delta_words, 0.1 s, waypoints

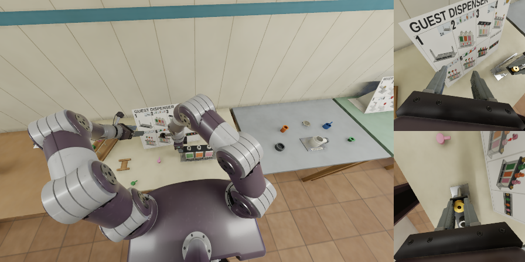R -100 737 375, 0 100 0, -5 0 100, 23. L -349 641 443, 39 74 55, 82 0 -58, 56. Base. Camera 1716, 0 82 57, 100 0 0

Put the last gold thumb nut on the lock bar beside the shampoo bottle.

R down 1 cw 36 close 23 L right 0 B500499500
